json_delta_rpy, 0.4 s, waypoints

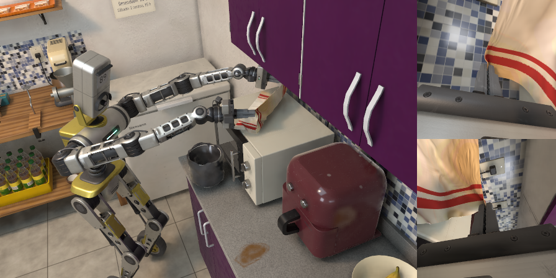R 712 183 367, 91 41 -5, 5 2 100, 2. L 753 486 366, 99 8 -14, -14 -1 -99, 2. Camera 1153 -992 1163, -39 71 -59, 90 42 -10

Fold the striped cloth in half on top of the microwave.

{"right": {"position": {"x": -10.1, "y": 1.1, "z": -28.1}, "rotation": {"roll": -1.8, "pitch": 3.7, "yaw": -1.9}, "grip": 0.04}, "left": {"position": {"x": -10.6, "y": 1.9, "z": -26.9}, "rotation": {"roll": -0.8, "pitch": 9.4, "yaw": -1.5}, "grip": 0.00}}
